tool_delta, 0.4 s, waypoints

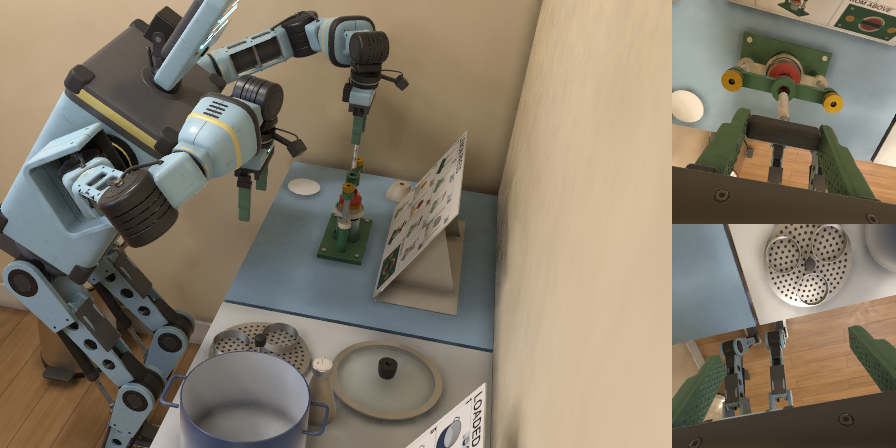R -83 803 1354, 0 100 0, -18 0 -98, 110. L 131 832 1741, -1 100 0, -18 -1 -98, 59. Base. Camera 1132, 5 53 85, 100 -9 0

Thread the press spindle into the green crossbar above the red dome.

R500500499 L501499516500500500492 B500500500
